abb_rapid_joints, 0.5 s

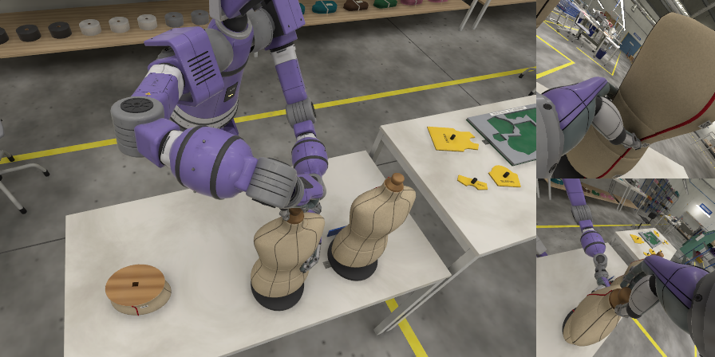R joints -46 124 70 74 137 -80 -69, 516 -279 1150, 0 0 -100, 13 99 0, 35, tips 15 22 125, 24 72 126, 6 72 126, -10 40 66. L joints 55 -4 -52 59 90 -17 13, 520 -254 912, -15 -96 -26, -99 16 0, 88, tips 15 0 125, 21 -106 124, 4 -101 126, -12 -104 122. Torso joints 476. Base. Camera 715 -674 1788, -36 51 -78, 76 65 7
T_ROB_R: MoveAbsJ [-45.7,124.0,70.5,73.6,136.8,-79.7,-68.5], vmax, fine, tool0;
T_ROB_R: g_MoveTo 35.3;
T_ROB_R: Set_thumb [15.1,21.6,124.8];
T_ROB_R: Set_index [24.3,71.7,125.6];
T_ROB_R: Set_middle [6.1,72.0,125.7];
T_ROB_R: Set_ring [-10.1,40.4,65.8];
T_ROB_L: MoveAbsJ [55.0,-4.2,-52.4,58.5,90.4,-16.5,12.9], vmax, fine, tool0;
T_ROB_L: g_MoveTo 88.5;
T_ROB_L: Set_thumb [15.0,0.1,124.7];
T_ROB_L: Set_index [20.9,-105.6,124.2];
T_ROB_L: Set_middle [4.0,-101.1,125.5];
T_ROB_L: Set_ring [-12.5,-103.8,121.7];
Set_torso [476.0];
Set_base [0.0,0.0,0.0];

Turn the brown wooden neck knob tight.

T_ROB_R: MoveAbsJ [-45.3,124.1,70.2,73.8,136.3,-79.4,-67.7], vmax, fine, tool0;
T_ROB_R: g_MoveTo 9.4;
T_ROB_R: Set_thumb [15.2,32.5,124.9];
T_ROB_R: Set_index [23.3,61.4,125.7];
T_ROB_R: Set_middle [6.1,66.8,125.9];
T_ROB_R: Set_ring [-10.1,40.2,65.7];
T_ROB_L: MoveAbsJ [55.1,-4.2,-52.6,58.4,90.1,-16.3,13.3], vmax, fine, tool0;
T_ROB_L: g_MoveTo 73.5;
T_ROB_L: Set_thumb [16.2,-33.0,122.6];
T_ROB_L: Set_index [21.5,-93.6,127.6];
T_ROB_L: Set_middle [3.5,-91.7,125.5];
T_ROB_L: Set_ring [-12.6,-99.8,122.7];
Set_base [0.0,-0.1,0.0];
